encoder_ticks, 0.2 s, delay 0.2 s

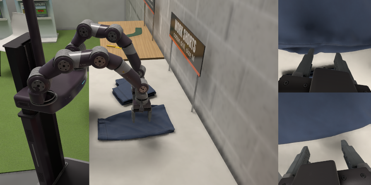R joints -23 54 19 64 0 42 -90, 526 7 932, 1 0 -100, 92 40 1, 80. L joints 5 31 50 72 0 28 -71, 455 222 897, -2 0 -100, -91 -40 1, 52. Torso joints 799. Base. Camera 780 -1119 1857, -20 82 -54, 97 25 2
1788,2657,2270,2774,2045,2530,1020,80,2102,2403,2619,2864,2049,2362,1240,52,799,0,0,2048

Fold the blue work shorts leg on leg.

1788,2664,2247,2793,2045,2527,1020,80,2080,2482,2641,2782,2040,2336,1270,43,798,0,0,2048
